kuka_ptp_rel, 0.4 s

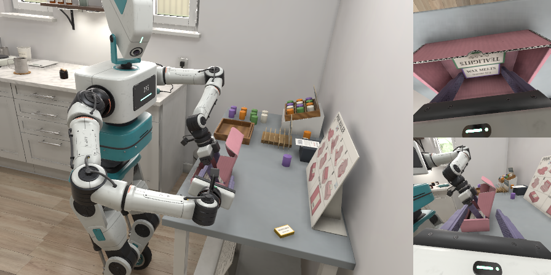R joints 56 56 -64 73 -25 78 -83, 489 -180 1007, -5 98 -17, 97 1 -23, 84. L joints 96 9 -112 104 -117 73 -74, 475 -8 883, 46 1 -89, -3 100 0, 113. Torso joints 373. Base. Camera 623 -1055 1554, -19 89 -42, 97 24 7

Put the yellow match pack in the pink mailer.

R: PTP_REL {A1 8.49, A2 0.23, A3 -4.59, A4 -0.44, A5 -14.15, A6 -11.96, A7 15.04}
R: GRIP(72.7)
L: PTP_REL {A1 8.73, A2 2.29, A3 8.34, A4 6.43, A5 10.69, A6 7.01, A7 -0.62}
L: GRIP(72.9)
